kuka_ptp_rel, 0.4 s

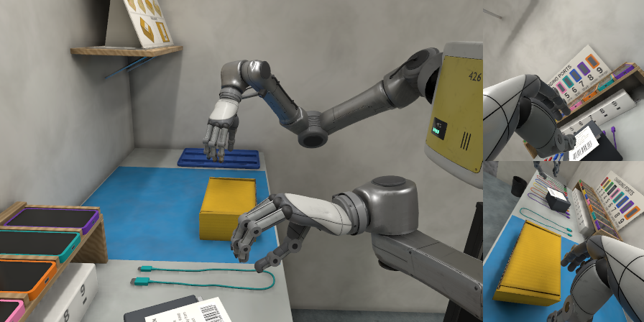R joints 41 34 -13 107 71 -96 -20, 638 -185 1003, 0 0 -100, 35 94 0, 80, tips 11 3 134, 25 99 135, 6 99 135, -12 100 131. L joints 31 67 -68 134 -31 -89 99, 572 306 1007, 67 23 -71, -69 -16 -70, 32, tips 15 -26 134, 25 -75 135, 6 -75 135, -11 -76 132. Torso joints 743. Base. Camera 591 745 1316, 0 -94 -34, -100 -1 3

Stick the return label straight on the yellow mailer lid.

R: PTP_REL {A1 0.06, A2 0.11, A3 0.13, A4 -0.06, A5 0.13, A6 -0.06, A7 -0.09}
R: GRIP(80.3)
L: PTP_REL {A1 -4.20, A2 -6.05, A3 -2.41, A4 -11.73, A5 -7.78, A6 -1.21, A7 8.46}
